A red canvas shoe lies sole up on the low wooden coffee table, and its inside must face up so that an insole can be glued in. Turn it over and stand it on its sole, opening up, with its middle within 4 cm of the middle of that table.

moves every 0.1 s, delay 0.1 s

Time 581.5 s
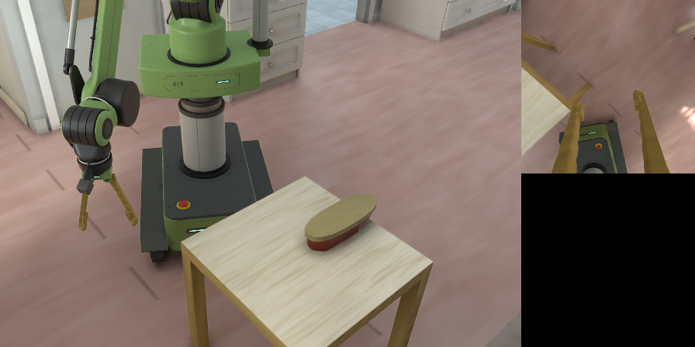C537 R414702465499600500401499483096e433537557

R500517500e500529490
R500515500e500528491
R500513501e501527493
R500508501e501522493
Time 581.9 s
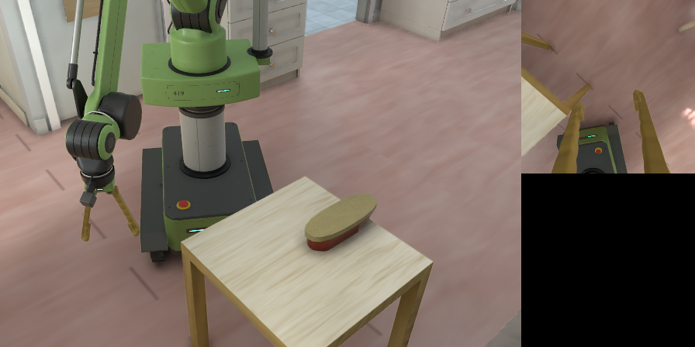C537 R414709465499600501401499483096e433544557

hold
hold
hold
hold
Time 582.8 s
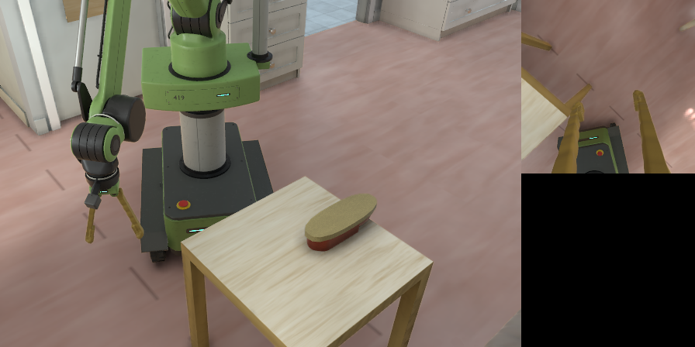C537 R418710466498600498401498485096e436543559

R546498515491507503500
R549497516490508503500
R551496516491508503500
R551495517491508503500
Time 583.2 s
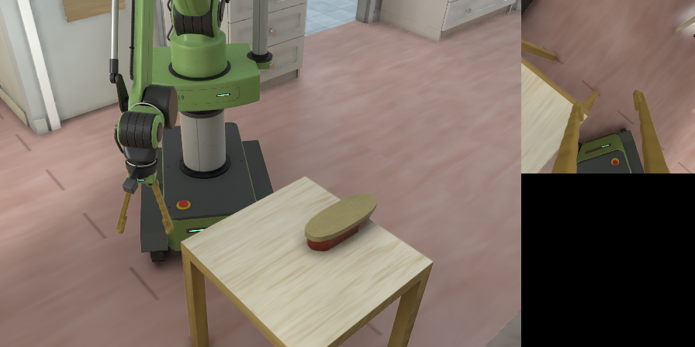C537 R438709472492599485400492497096e448537565

R550495517491508502500
R550494516491508502500
R550494516491508502500
R550493517491507503500
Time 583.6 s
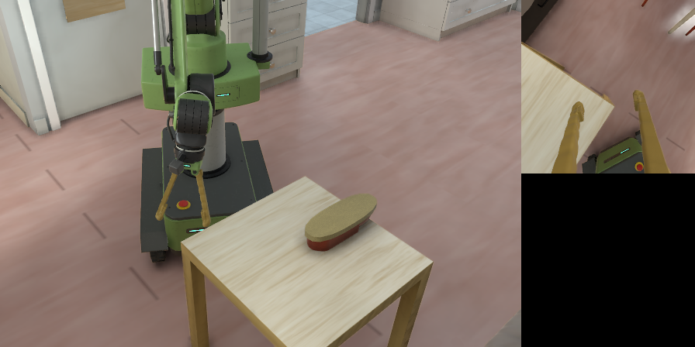C537 R460707479485595473401487510096e462534570

R550493517491507503500
R551494517492507502500
R550494516492508502500
R550494516491508503500
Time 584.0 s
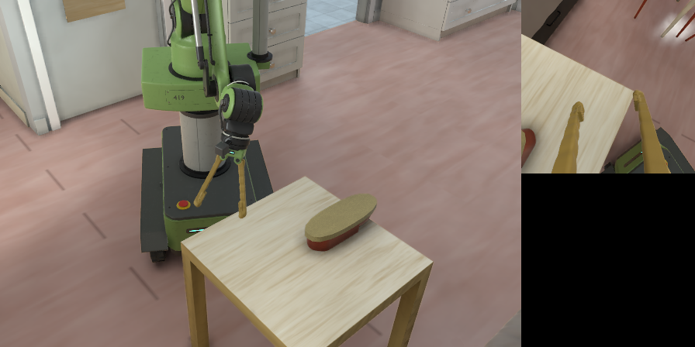C537 R482705486477590463404485523096e476533576

R550495517491508503500
R550495517491507502500
R550495516491507502500
R550496516491508503500
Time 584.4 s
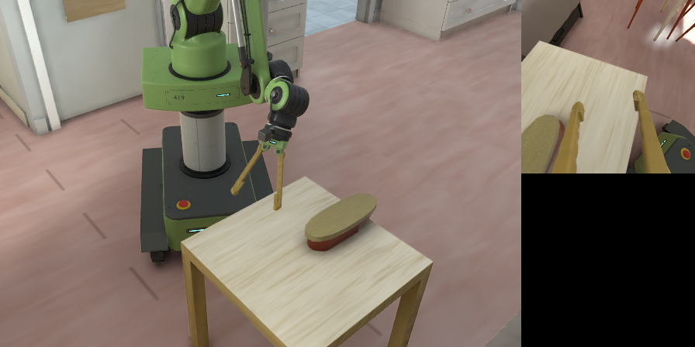C537 R503702494468583453408485536096e492536580

R550498516491508503500
R550499517491508503500
R550499517491508503500
R550501516491509503500
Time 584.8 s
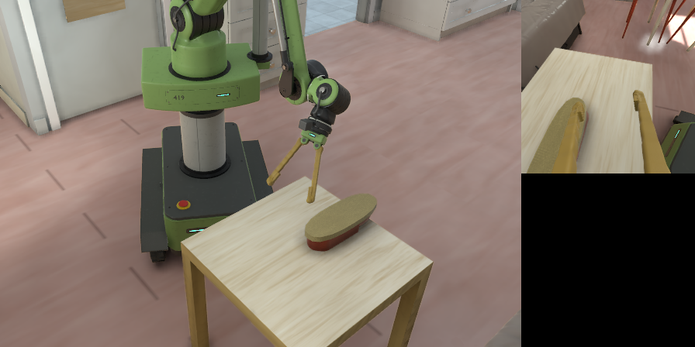C537 R525702501458574447414487549096e510542585

R550503516490509503500
R550505516490509504500
R550508516490508504500
R549510516490509504500
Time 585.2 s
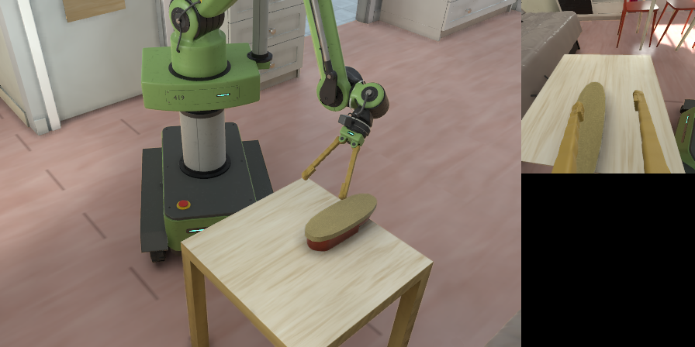C537 R547703508447563443422490561096e528554589

R547513516490509504500
R544515515490509503500
R537515513491507503500
R529513510493506502500
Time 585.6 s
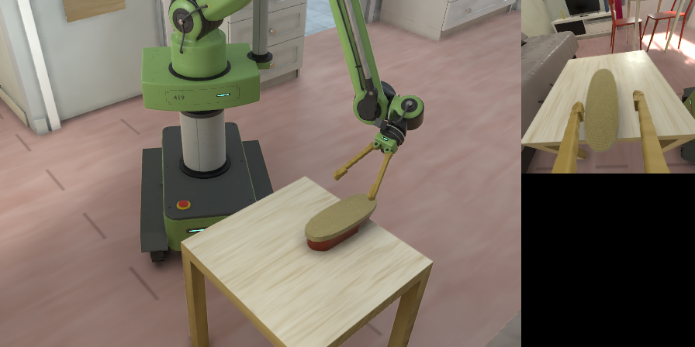C537 R566709515437551441431497572096e544570592

R519510507495504502500
R511506504497502501500
R505502502499501500500
hold
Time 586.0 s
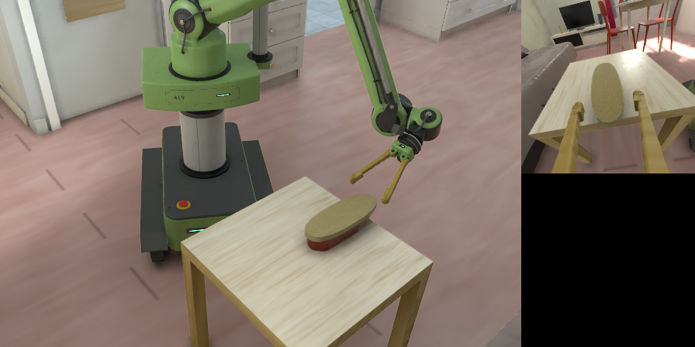C537 R574713517433545441434500575096e549578593

hold
R500499501
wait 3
R500498501
hold
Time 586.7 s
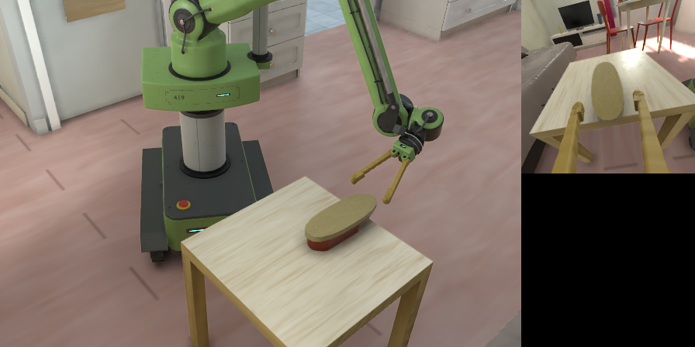C537 R574714518433546442435500576096e549577593

hold
hold
R498502499498500502500
R497505497496500505500
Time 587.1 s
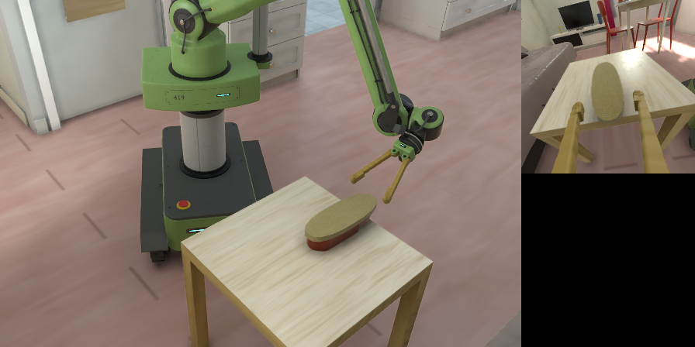C537 R573714517432544441435500576096e549578593

R495509495493500508500
R493511493491500510500
R493512493490500511500
R493510493490500512500
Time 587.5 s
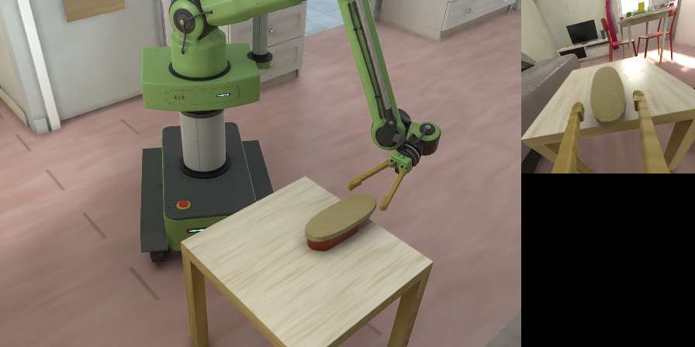C537 R571718515428528437434500576096e555592590

R493509494490500512500
R493509494490500512500
R493509494492501510500
R493509494495501507500
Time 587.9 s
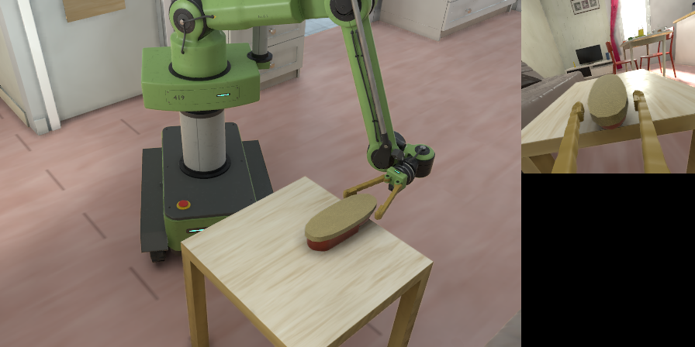C537 R568723512424507435435500576096e559608587

R494506495497500503500
R496503497
R498501499
hold
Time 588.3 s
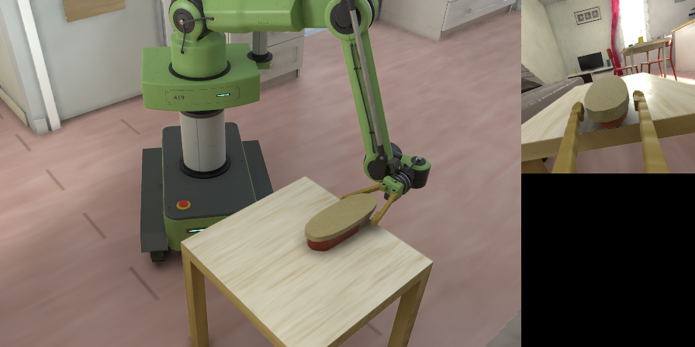C537 R566725510424503435435500576096e559612585

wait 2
R500499500500500500460
R500499500500500500460
R500499501500500500460
R500499501
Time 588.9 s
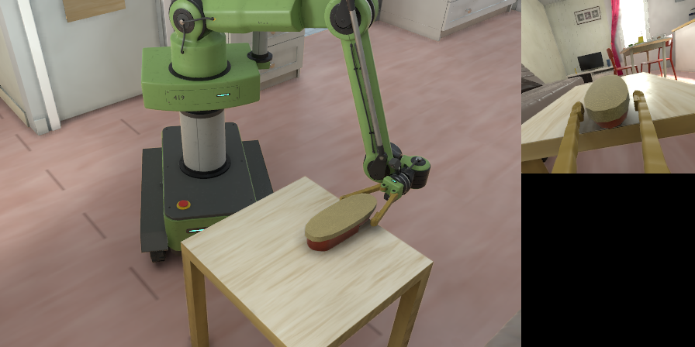C537 R566725510424503435435500576092e559612585

R500499501500500500460
R500499500500500500460
R500499500500500500490
R500499500500500500490
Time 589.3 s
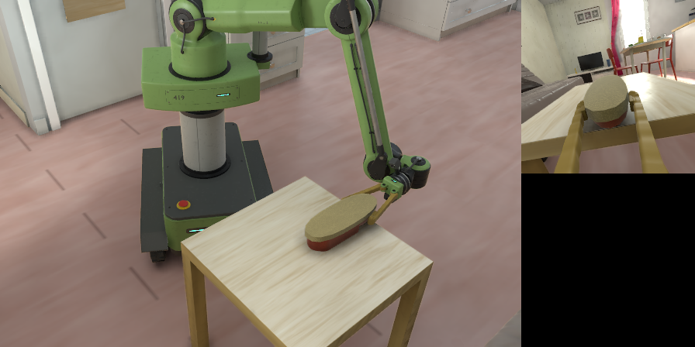C537 R566725510424503435435500576079e559612585

R500499501500500500490
hold
R499496501
R499490500
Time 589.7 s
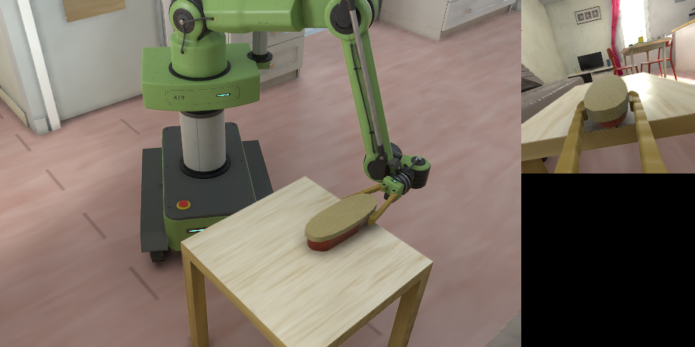C537 R566725510424503435435500576078e559612586

R497480498
R492471494
R489470492500500500500
R490478492
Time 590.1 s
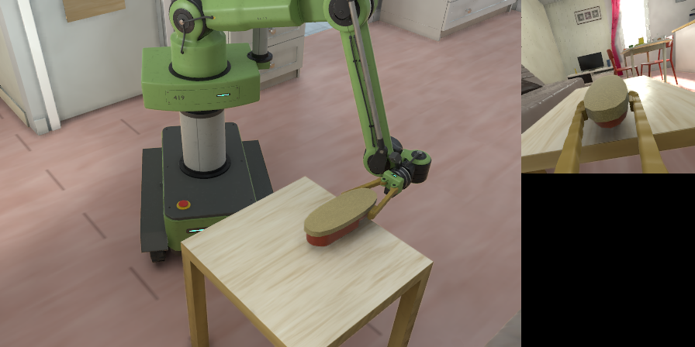C537 R564716508424504435435500576078e555601585

R493488495
hold
hold
hold
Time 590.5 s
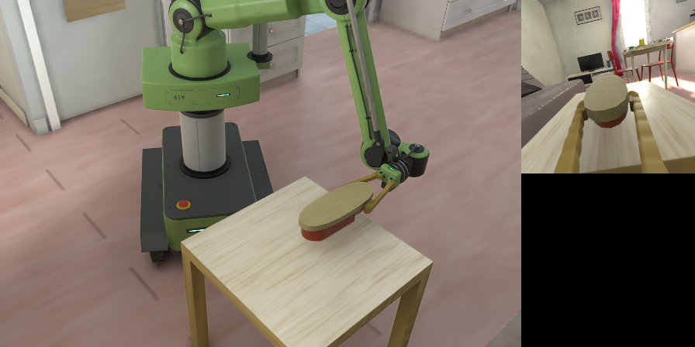C537 R561712506424504435435500576078e554599584

R500499500510499509500
R500499500521499518500
R500499501530499525500
R500499501534498530500
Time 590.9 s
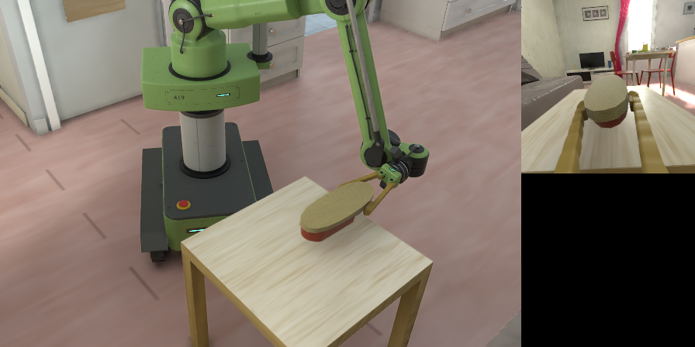C537 R561712506424504435436473572078e554599584

R500498501536498531500
R500498501537498532500
R500498500537498532500
R500499500537498532500
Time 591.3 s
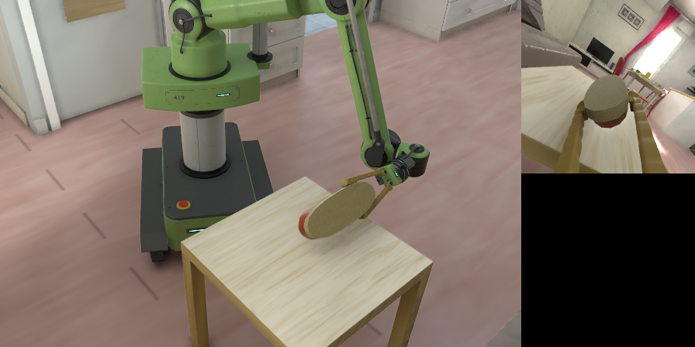C537 R561712506424504435462417540078e554599584

R500499501537499532500
R500499501537498532500
R500499500537498532500
R500499501537498532500
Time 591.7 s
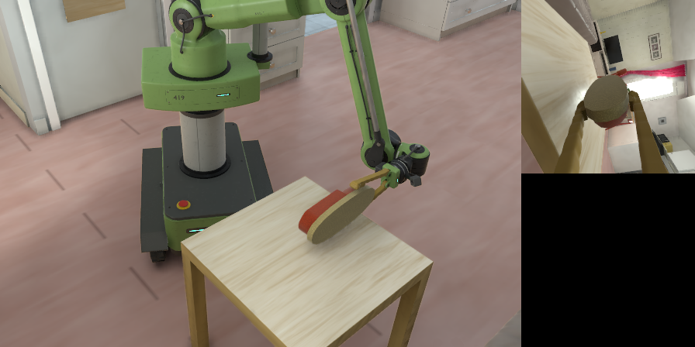C537 R561712506424504435506401487078e554599584

R500499501537498532500
R500498501537498532500
R500499500537498532500
R494499497531498526500
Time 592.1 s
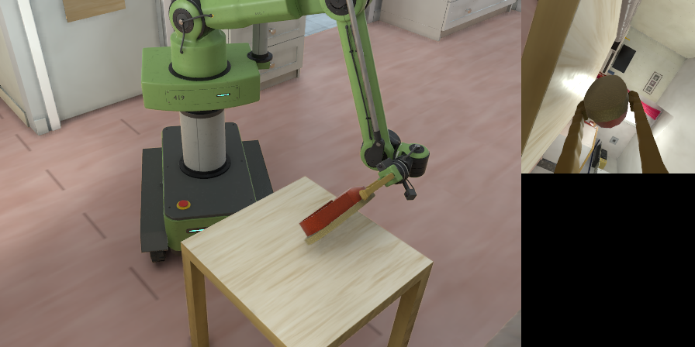C537 R562712506424503435548436441078e554599584

R484500491520499516500
R475500483513499510500
R471501478512499509500
R471501477514499509500
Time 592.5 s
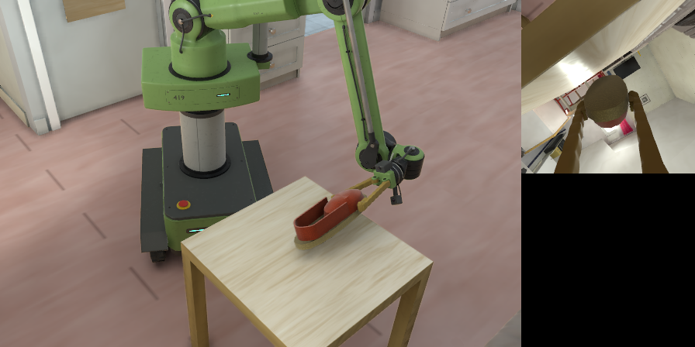C537 R554713501425505435561469427078e550597578

R476502479516499508500
R481505483516499506500
R487510488515498505500
R492516493512498502500
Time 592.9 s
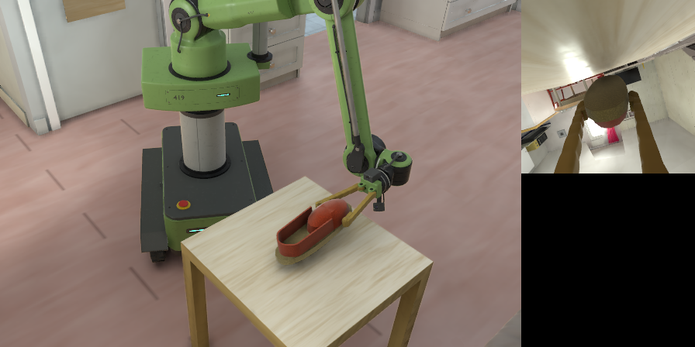C537 R544715492424512436564493424078e545594572

R497520498508499497500
R499522500505500494500
R500520501504500494500
R500515500503500496500
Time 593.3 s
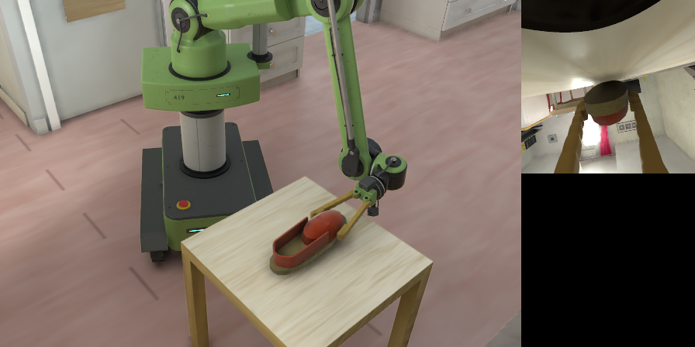C537 R543724491426521436565499424079e545597571

R500509500
R500505500
R500502501
hold
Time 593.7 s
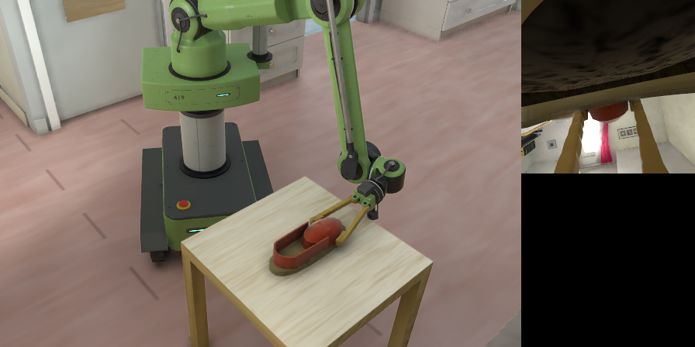C537 R543727491426524437565500424078e545598570

hold
R500499500500500500500
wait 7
R500499501500500500517
hold
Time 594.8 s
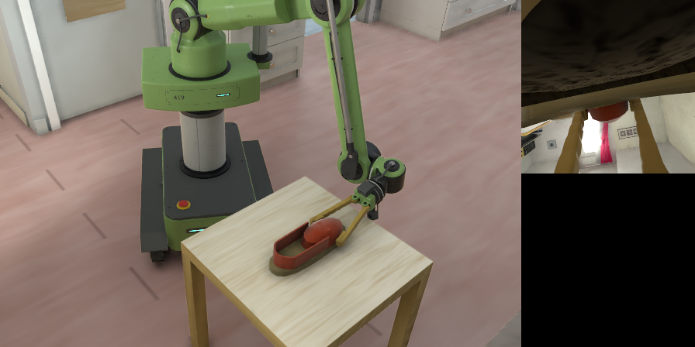C537 R543727490426524437565500424078e545598570

hold
hold
R500499500
hold
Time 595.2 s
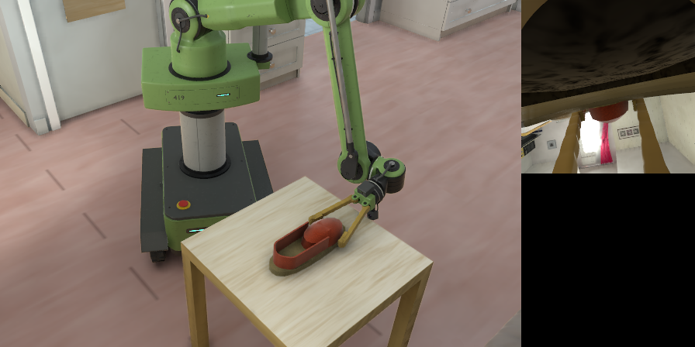C537 R543727490426524437565500424095e545598570

R501499501
R505499505
R510497510500500499500
R518491517
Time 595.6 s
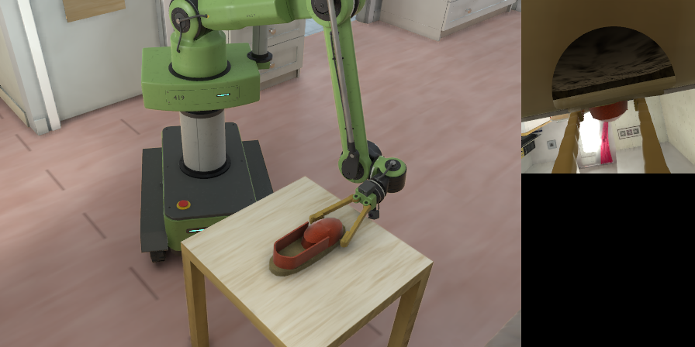C537 R545727492427524437565500424095e546598572

R524483522
R528476524
R527471524
R525469522
